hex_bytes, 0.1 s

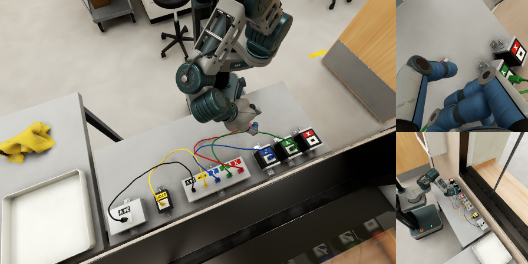R 170 595 291, 60 76 22, 35 0 -94, 23, tips 0 -22 157, -17 0 122, 0 20 157, 23 0 93. Base. Camera 717, -4 92 38, 100 4 0

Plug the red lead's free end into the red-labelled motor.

7517C686F80484C7FDDAE800800800800800800800800800800800800800800800
